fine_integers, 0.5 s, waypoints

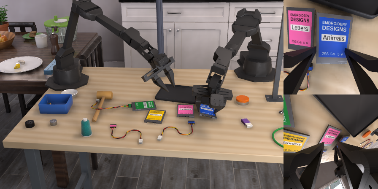R 370 13 890, 28 52 -81, -45 81 37, 29. L 464 150 826, -22 -15 -96, 6 98 -16, 60. Camera 1751 -107 1534, -90 0 -44, 2 100 -4
36996,1279,89039,-5384,26035,6698,2885,46353,14951,82601,-1125,-29125,2309,6045

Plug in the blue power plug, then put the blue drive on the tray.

39096,5331,87760,-2194,27388,10170,2884,46379,15953,83578,-1712,-28354,6847,6024
